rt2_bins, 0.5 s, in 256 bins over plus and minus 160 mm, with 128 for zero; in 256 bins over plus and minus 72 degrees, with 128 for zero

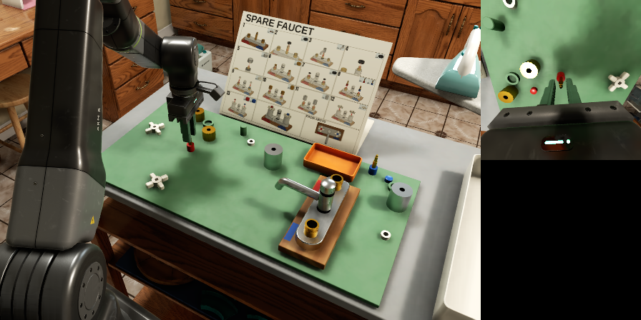R 589 211 66, -1 0 -100, -96 -27 0, 21. Base. Camera -39 -360 715, 63 41 -66, 55 -84 0

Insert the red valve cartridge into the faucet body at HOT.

0 129 120 133 128 128 127 254 128 128 128
